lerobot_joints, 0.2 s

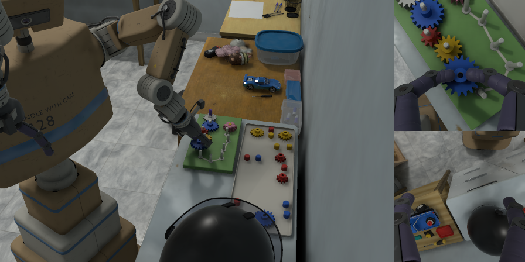R joints 167 12 -145 85 -85 72 37, 344 -278 357, 0 0 -100, 0 100 0, 126, tips 0 -74 146, 0 74 147. L joints 122 5 -137 119 -72 10 0, 348 310 41, 9 52 -85, 99 -17 0, 13, tips 0 17 130, 0 -13 131. Torso joints 434. Base. Camera 921 -544 856, -45 66 -60, 83 56 0
{"right_j1.pos": 167.2, "right_j2.pos": 11.8, "right_j3.pos": -145.5, "right_j4.pos": 85.3, "right_j5.pos": -84.8, "right_j6.pos": 71.8, "right_j7.pos": 37.4, "right_grip.pos": 100, "right_thumb_x.pos": 0.0, "right_thumb_y.pos": -74.4, "right_thumb_z.pos": 146.1, "right_index_x.pos": 0.0, "right_index_y.pos": 73.6, "right_index_z.pos": 146.7, "left_j1.pos": 122.2, "left_j2.pos": 5.2, "left_j3.pos": -136.7, "left_j4.pos": 119.4, "left_j5.pos": -71.6, "left_j6.pos": 9.6, "left_j7.pos": 0.5, "left_grip.pos": 11, "left_thumb_x.pos": 0.0, "left_thumb_y.pos": 16.6, "left_thumb_z.pos": 130.1, "left_index_x.pos": 0.0, "left_index_y.pos": -13.4, "left_index_z.pos": 130.6, "t1.pos": 433.7, "forward.pos": 0.0, "left.pos": 0.0, "turn_left.pos": 0.0}

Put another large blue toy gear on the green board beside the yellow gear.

{"right_j1.pos": 167.2, "right_j2.pos": 11.8, "right_j3.pos": -145.5, "right_j4.pos": 85.4, "right_j5.pos": -84.8, "right_j6.pos": 71.8, "right_j7.pos": 37.4, "right_grip.pos": 100, "right_thumb_x.pos": 0.0, "right_thumb_y.pos": -74.4, "right_thumb_z.pos": 146.1, "right_index_x.pos": 0.0, "right_index_y.pos": 73.6, "right_index_z.pos": 146.8, "left_j1.pos": 121.2, "left_j2.pos": 4.9, "left_j3.pos": -137.1, "left_j4.pos": 119.1, "left_j5.pos": -71.4, "left_j6.pos": 8.7, "left_j7.pos": 0.9, "left_grip.pos": 0, "left_thumb_x.pos": 0.0, "left_thumb_y.pos": 12.4, "left_thumb_z.pos": 127.9, "left_index_x.pos": 0.0, "left_index_y.pos": -7.3, "left_index_z.pos": 127.6, "t1.pos": 433.7, "forward.pos": 0.1, "left.pos": -0.1, "turn_left.pos": 0.0}
